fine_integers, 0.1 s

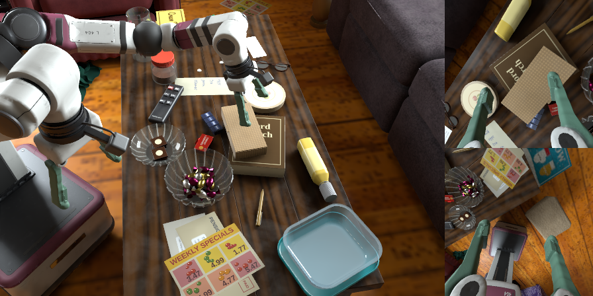R 527 2 807, 0 0 -100, 0 -100 0, 100. L 554 490 595, 32 11 -94, 15 -99 -6, 100. Camera 937 -193 1350, -37 53 -76, 81 58 0
52703,230,80732,-31415,-11,-4,10000,55364,48980,59454,-30051,-2180,-5061,10000

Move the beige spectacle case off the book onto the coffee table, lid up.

52714,237,80730,-31417,-11,0,10000,54555,48387,59538,-30786,1342,-4895,10000
